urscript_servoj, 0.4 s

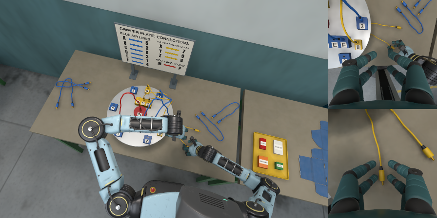R joints 30 43 -67 120 31 -64 118, 406 -54 806, 36 34 -87, 68 -73 0, 24, tips 18 -21 131, 19 20 131, -19 19 131, -19 -18 131. L joints 107 38 -95 122 94 -77 170, 402 48 1037, 19 -16 -97, -10 -99 14, 23, tips 19 20 131, 19 -19 131, -19 -20 131, -19 20 131. Torso joints 705. Base. Camera 111 141 1939, 42 -1 -91, 13 -99 7
servoj([0.5315, 0.7491, -1.1685, 2.1014, 0.5373, -1.1251, 2.0549]) # right
rq_move(200) # right
set_thumb([0.018, -0.021, 0.131]) # right
set_index([0.019, 0.020, 0.131]) # right
set_middle([-0.019, 0.019, 0.131]) # right
set_ring([-0.019, -0.018, 0.131]) # right
servoj([1.8658, 0.6582, -1.6622, 2.1296, 1.6402, -1.3458, 2.9654]) # left
rq_move(202) # left
set_thumb([0.019, 0.020, 0.131]) # left
set_index([0.019, -0.019, 0.131]) # left
set_middle([-0.019, -0.020, 0.131]) # left
set_ring([-0.019, 0.020, 0.131]) # left
set_torso([0.705])
set_base([0.000, 0.000, 0.0000])

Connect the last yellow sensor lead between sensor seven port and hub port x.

servoj([0.7152, 0.7047, -1.1243, 2.0603, 0.8148, -1.3240, 1.8831]) # right
rq_move(198) # right
set_thumb([0.018, -0.020, 0.131]) # right
set_index([0.019, 0.021, 0.131]) # right
set_middle([-0.019, 0.020, 0.131]) # right
set_ring([-0.019, -0.020, 0.131]) # right
servoj([2.5224, 0.2679, -2.3273, 2.1264, 2.0977, -0.7754, 3.0111]) # left
rq_move(201) # left
set_index([0.019, -0.020, 0.131]) # left
set_base([0.000, 0.000, 0.0001])
